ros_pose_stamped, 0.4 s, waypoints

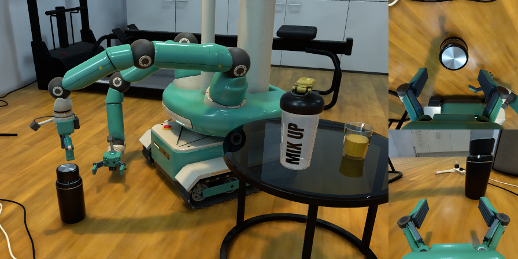R 489 -37 94, 46 88 -4, 89 -46 0, 96. L 646 73 257, 0 0 -100, -3 -100 0, 96. Camera 829 1349 846, -43 -82 -38, -89 46 1
right_pose: {position: {x: 0.4890, y: -0.0369, z: 0.0943}, orientation: {x: -0.616, y: -0.373, z: -0.594, w: 0.359}}
right_gripper: {position: 0.0960}
left_pose: {position: {x: 0.6460, y: 0.0733, z: 0.2572}, orientation: {x: -1.000, y: 0.014, z: -0.002, w: 0.001}}
left_gripper: {position: 0.0960}

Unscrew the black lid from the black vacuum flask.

right_pose: {position: {x: 0.4890, y: -0.0367, z: 0.0942}, orientation: {x: -0.616, y: -0.373, z: -0.594, w: 0.359}}
left_pose: {position: {x: 0.6535, y: 0.0722, z: 0.1821}, orientation: {x: -1.000, y: 0.014, z: 0.000, w: 0.001}}
